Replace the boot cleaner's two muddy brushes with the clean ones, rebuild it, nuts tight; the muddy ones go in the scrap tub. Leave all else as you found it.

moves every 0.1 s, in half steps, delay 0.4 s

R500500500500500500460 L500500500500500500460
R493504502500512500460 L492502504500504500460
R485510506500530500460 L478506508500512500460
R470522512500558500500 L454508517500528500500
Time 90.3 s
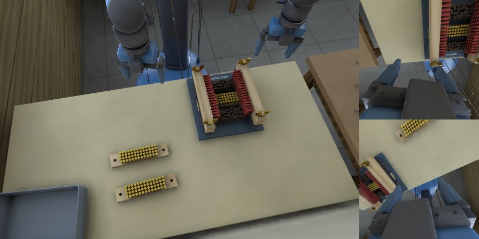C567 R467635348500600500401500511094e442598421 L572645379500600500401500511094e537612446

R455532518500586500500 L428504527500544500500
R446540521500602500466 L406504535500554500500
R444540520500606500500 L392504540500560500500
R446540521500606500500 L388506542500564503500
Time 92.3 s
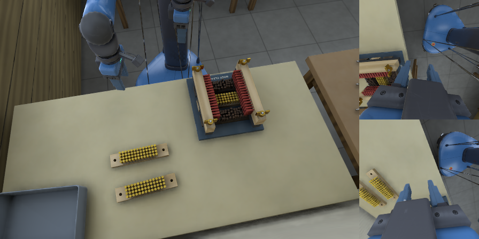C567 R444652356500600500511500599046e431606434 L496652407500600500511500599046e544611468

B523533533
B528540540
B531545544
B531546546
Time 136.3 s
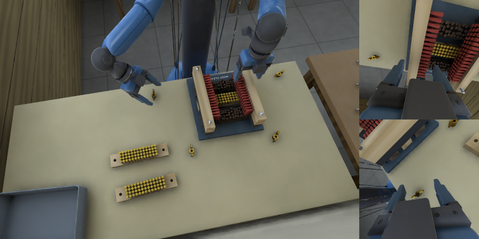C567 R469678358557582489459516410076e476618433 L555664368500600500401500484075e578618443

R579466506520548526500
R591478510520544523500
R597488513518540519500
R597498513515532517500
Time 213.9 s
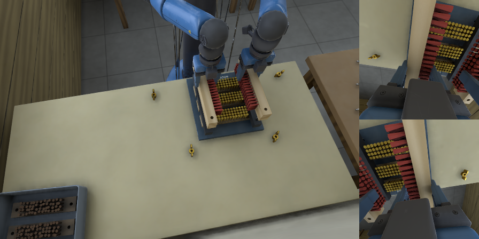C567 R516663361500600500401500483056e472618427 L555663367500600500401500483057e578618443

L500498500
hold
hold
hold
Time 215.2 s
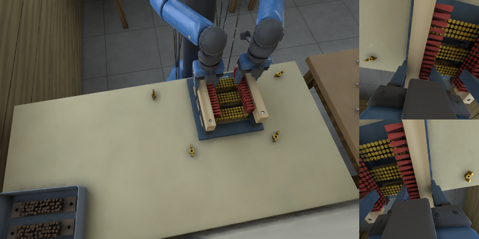C567 R516670361500600500401500484056e472618427 L555670368500600500401500484057e578618444

hold
hold
R500500500500500500519 L500500500500500500519
hold
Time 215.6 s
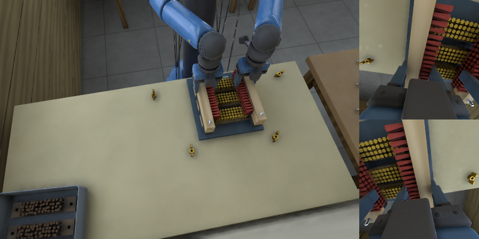C567 R516673361500600500401500484056e471618427 L555673368500600500401500484057e579618444

hold
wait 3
R499490502 L499490502
R499472502 L499472502
R498452496 L503454502500496500500
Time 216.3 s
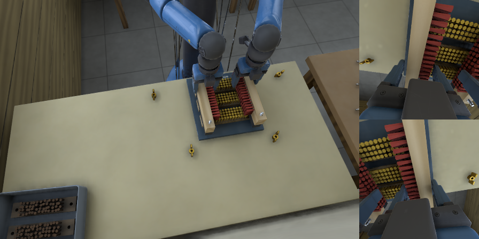C567 R516673361500600500401500484063e472618427 L555673368500600500401500484075e578618444

R498436486 L509438505500490500500
R492442461 L526448513500468500500
R483468425 L550478524500438500500
R478488396 L568504533500416500500
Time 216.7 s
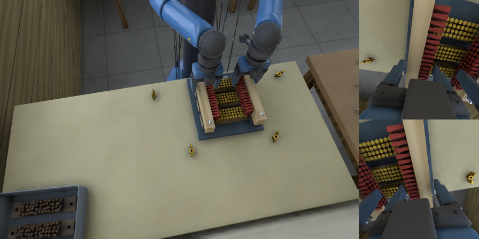C567 R516671361500600500401500484075e471618427 L555671368500600500401500484076e578618444

R473498382499502502500 L576516537500404500500
R472500377499502502500 L577526538501398498500
R471500375500502500500 L577534541501398498500
R472510384 L577542541500398500500
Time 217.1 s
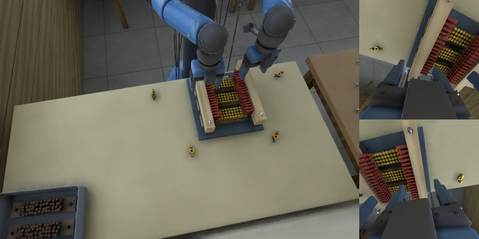C567 R514660352501600500401501484075e476618420 L561661371500600500409500459076e579618447

R475530402 L577548541500398500500
R483556425497502500500 L577548541501400498500
R488584450 L574546538500404497500
R493586469 L562540531500420497500
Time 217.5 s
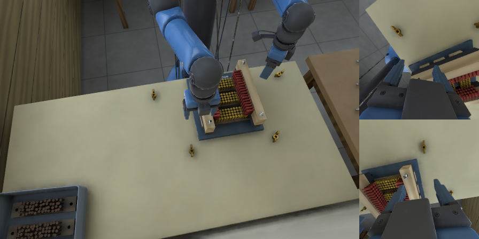C567 R508659325500600501401500485075e482614399 L578666379500600500463500407076e579617459

R497566485 L543528523501446498500
R499538492 L524514511500470500500
R500514497 L509506505498488499500
hold
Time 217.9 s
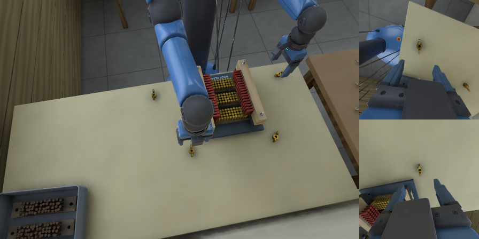C567 R504671308500600501401501486075e483607385 L595677388499600500538500408076e572616465

hold
hold
R500512500500510500470 L500508500500514500470
R500526500500516500500 L500520500501526498500
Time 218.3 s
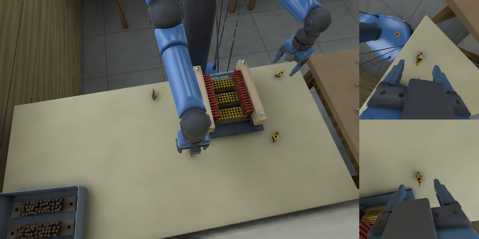C567 R503681305500600500401500486075e484605381 L601681391500600500563500422076e569615464

R500544500502512501500 L500542500501520498500
R500558500 L500558500500510500500
R503550500 L500552500
R502534501 L500538500
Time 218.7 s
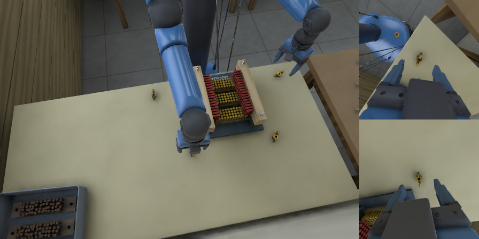C567 R503682306500600500401500489075e484605381 L601682391500600500559500419076e569615465

R500516500 L500520500
hold
hold
hold
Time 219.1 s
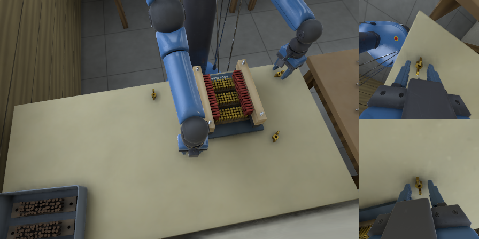C567 R504693306500600501400500495045e485602376 L601692391500600500550500414046e570616463

R500500500500500500460 L502498501500500500460
R500500500500500500460 L502500501500500500460
R500498500498500499460 L500500500500500500460
hold
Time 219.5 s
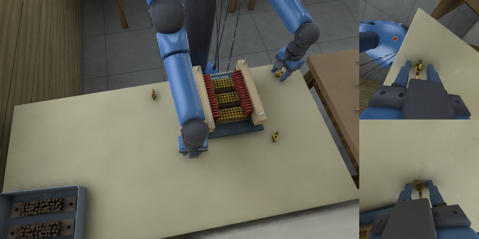C567 R504695306500600500400500495045e486601375 L601695391500600500551500414046e571616462

R499500502500500500460 L500498500500500500460
R500500500 L500498500500500500473
L500500500
hold
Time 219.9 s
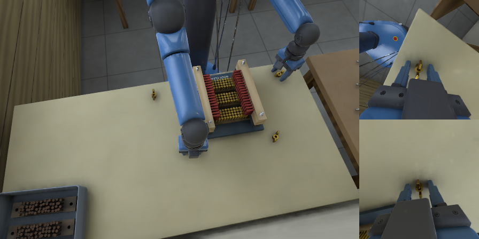C567 R504695306500600500400500495040e485601375 L601695391500600500551500414042e570616462

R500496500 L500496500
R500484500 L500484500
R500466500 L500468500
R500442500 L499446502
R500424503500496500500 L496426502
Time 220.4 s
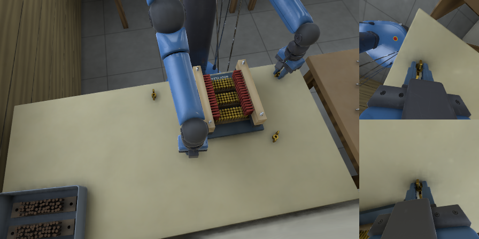C567 R504695306500600500400500495018e485601375 L601695391500600500551500414018e570616462

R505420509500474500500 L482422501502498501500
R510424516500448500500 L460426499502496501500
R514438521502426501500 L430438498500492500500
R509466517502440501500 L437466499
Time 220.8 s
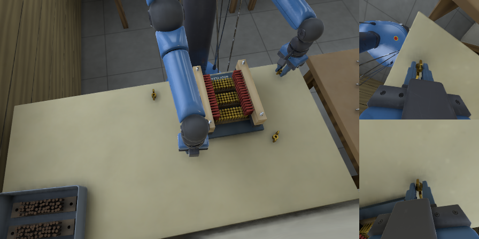C567 R504687305500600500400500495019e484604379 L601688391501600500551500414018e570616464

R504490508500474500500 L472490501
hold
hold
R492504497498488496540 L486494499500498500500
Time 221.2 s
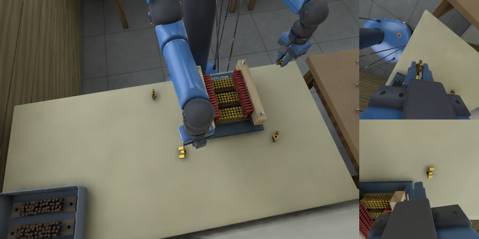C567 R506671309500600500408500460000e484608386 L592671391501600500554500416018e572615468

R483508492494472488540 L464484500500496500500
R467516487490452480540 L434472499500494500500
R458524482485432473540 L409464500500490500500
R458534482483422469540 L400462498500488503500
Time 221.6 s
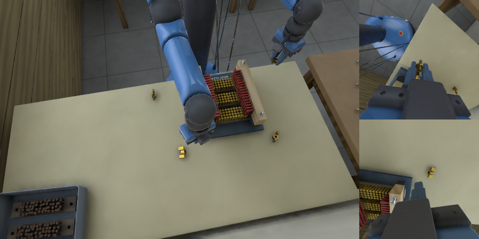C567 R506670310500600499414500450000e484608387 L589670391500600500554500416018e574614470

R466544486483420466531 L408464497500490503500
R476550489483422466500 L434482496502492501500
R482550494484426472500 L461502498
R487538497486444479500 L481506498500498503500
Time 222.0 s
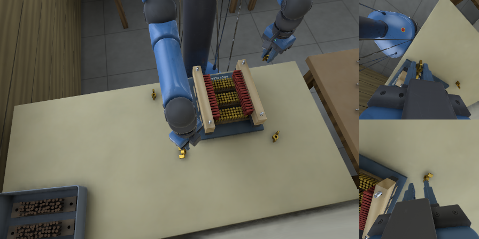C567 R500673307516599495437506422033e478610388 L575665391501600500558499419018e581614470

R493524499491464485500 L494502501
R496512502495480493500
hold
hold
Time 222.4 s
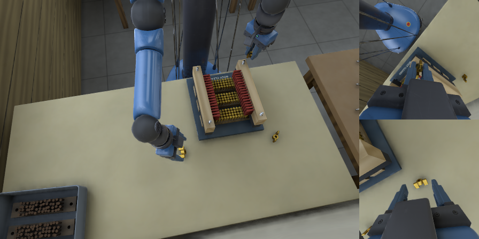C567 R494684304541591501493504400064e471605380 L560661390501600501563500422018e586616464

hold
R504514501
R509526502500502500500
R510526500
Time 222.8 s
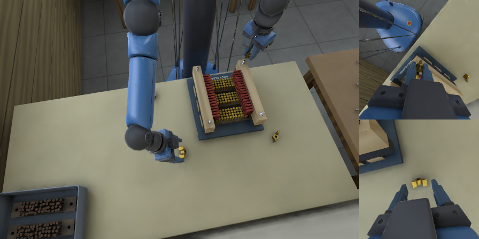C567 R493688304547588505511500401064e469601373 L559661390500600500563501423018e586616464

R506522499500502500500
R502512501
R500504500
hold
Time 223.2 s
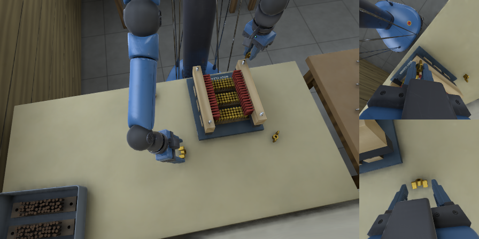C567 R494691305547588505510500401064e469600371 L559661390500600500563500423018e586616465

hold
R500500503502500501460
R499500502502500501460
R500500500500500500460
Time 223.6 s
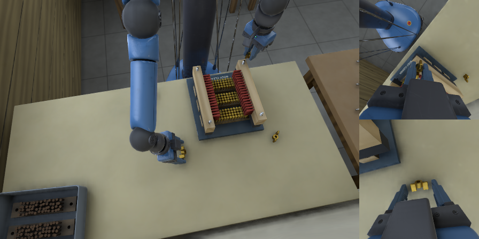C567 R494694304547588504510500400064e470597368 L559661390500600500563501423018e586615465

R500500500500500500460
R502500501500500500460
R502500501500500500490
R500498500500500500490
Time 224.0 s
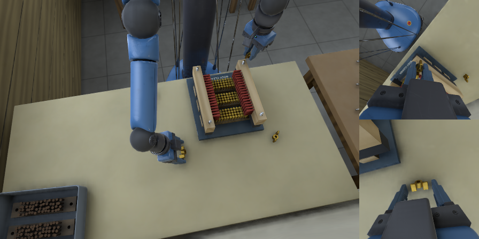C567 R494694304546588505510500400059e470597368 L559661390500600500563500423018e586616465

R500486500500500500490
R497474500499500502500
R482468506493496512500
R463466512489492527500
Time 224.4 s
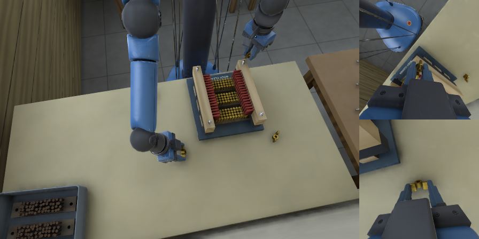C567 R494694304546588505510500400044e470597368 L559661390500600500563500423018e586616464

R441478517484488543500
R423492521477484558500
R413498520474482566500
R411496519472482567500
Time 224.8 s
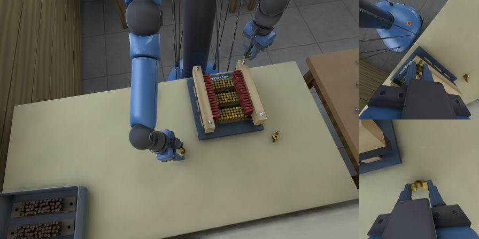C567 R493689305543590503511498401044e470603376 L559661390500600500563501423018e586616464

R410494518472482567500
R411496519472482567500
R411498519474482569500
R412498518474482569500
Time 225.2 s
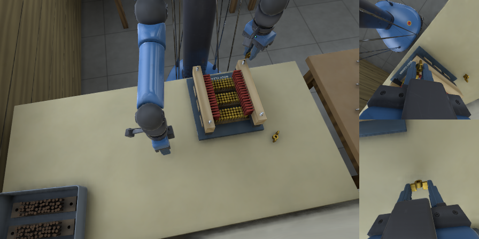C567 R477686309504599490524490404044e473612393 L559661390500600500563501423018e586616464

R417498519472480567500
R421500519474480566500
R434504516478484557500
R447508512481486546500
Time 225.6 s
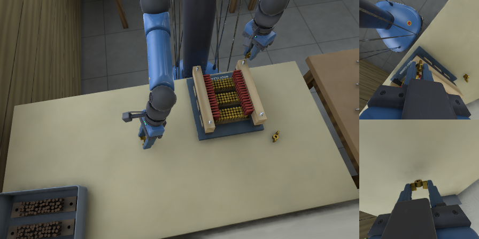C567 R457685313458585469543488410044e474617409 L559661390500600500563501423018e586616464

R468518508489490530500
R489524504496496512500
R499518502
hold
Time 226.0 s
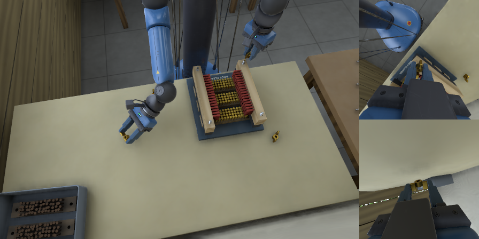C567 R441685317433554450557495418044e473618418 L559661390500600500563500423018e586616464

hold
hold
R499506502
R500512500
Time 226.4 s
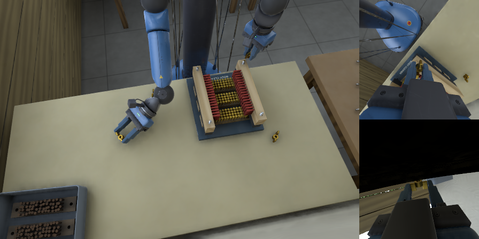C567 R436689318427537442562500422044e473617415 L559661390500600500563500423018e586616465

R500512500
R500508500
hold
hold
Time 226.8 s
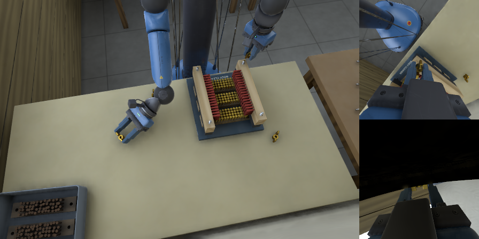C567 R436689318427538442562500422044e473617414 L559661390500600500563500423018e586616465

hold
R500504500500500500518
hold
hold
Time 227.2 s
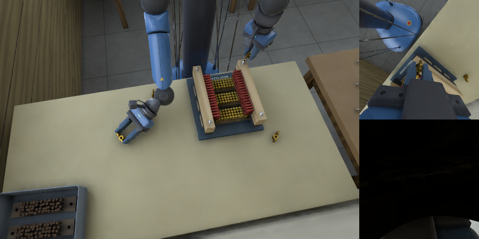C567 R436691318427537442562500422044e473617413 L560661390500600500563500423018e586615464

hold
hold
hold
R500496500
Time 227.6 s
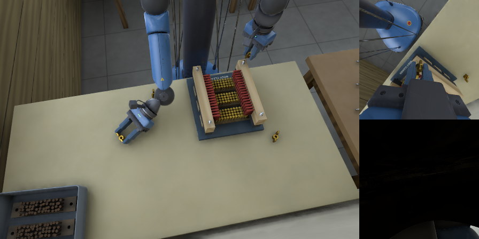C567 R436691318427537442562500421044e473617412 L559661390500600500563500423018e586615465

R503484502501502496500
R503474505500510490500
R498468506498528473500
R493468505496544456500
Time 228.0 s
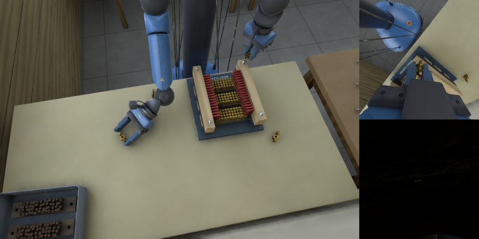C567 R436692318427537442562500422062e473617412 L559661390500600500563501423018e586616465

R495474503496552446500
R496482502497556442500
R499488502497558439500
R502492501497560439500
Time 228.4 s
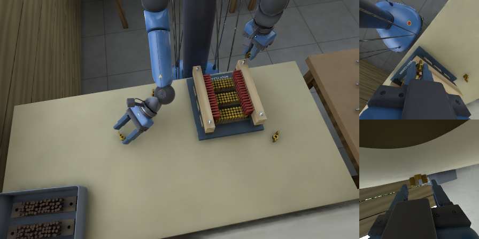C567 R436687319426545450553493416062e473618416 L559661390500600500563500423018e586616464

R503494502499560440500
R504496501499558440500
R507498498497558439500
R508498499497558442500
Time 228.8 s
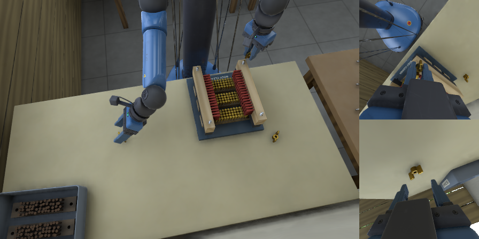C567 R435682320437575478507477403062e472617410 L559661390500600500563501423018e586616465

R507498498498548450500
R505498497498534463500
R503498500499518482500
hold
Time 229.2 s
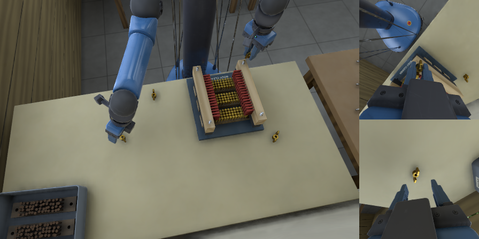C567 R436681320472596497454484412062e467614399 L559661390500600500563501423018e586616465

hold
hold
hold
R500510500500512500484
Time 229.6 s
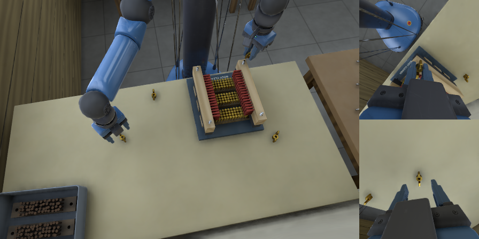C567 R437681319500600500430500429062e462612395 L559661390500600500563500423018e586616465

R498522499500522500500
R498542499500516500500
R500558500500508500500
R500552500
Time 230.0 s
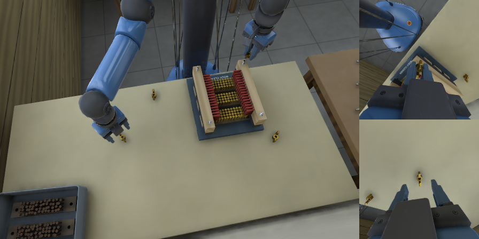C567 R437681319500600500430500429062e462612395 L560661390500600500563501423018e586616465

R500536500
R500518500
hold
R500498500
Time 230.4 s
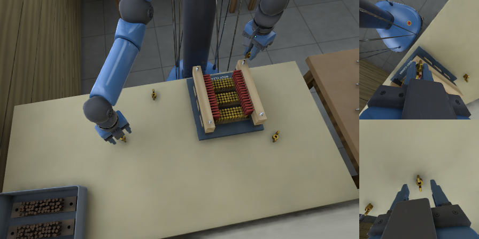C567 R437690319500600501422500437051e461611392 L559661390500600500563500423018e586616465

hold
R500500500498500499460
R500500500498500499460
R500500500500500500460
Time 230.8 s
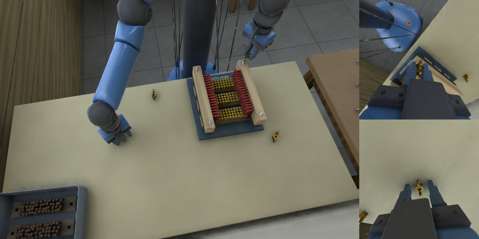C567 R437695319500600501422500438046e460610391 L559661390500600500563500423018e586616464

hold
hold
R500498500500500500467
hold
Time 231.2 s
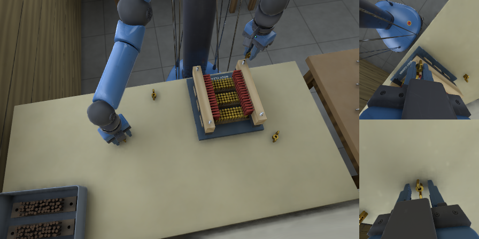C567 R437695319500600500422500438046e460610391 L559661390500600500563500423018e586616465

hold
R500498500
R500484500
R502464501
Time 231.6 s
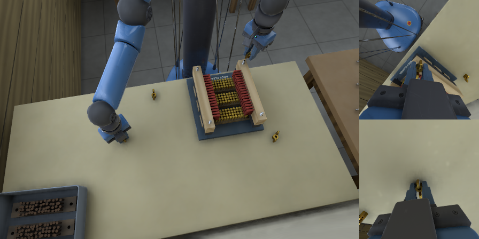C567 R437695319500600500422500438018e460610391 L559661390500600500563500423018e586616464

R500442503
R503426502500496500500
R519426502500484500500
R541436507500466500500 L499500502
R572454508500440500500
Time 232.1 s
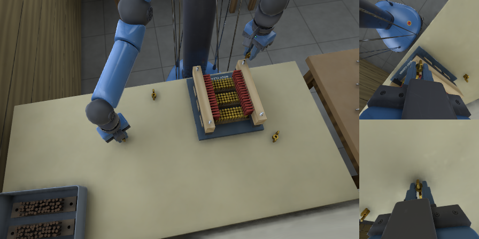C567 R437691319500600500422500438018e461611392 L559661390500600500563501423018e586616464

R600472512503418500500
R613476515503408500500
R616476515500404500500
R617476516498402499500
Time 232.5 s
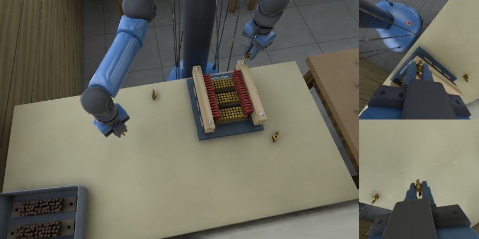C567 R441675320500600499431499428018e464613397 L559661390500600500563500423018e586616465

R617476516501402498500 L500498500
R617476516501402498500
R619476514501400498500
R619476514501402498500
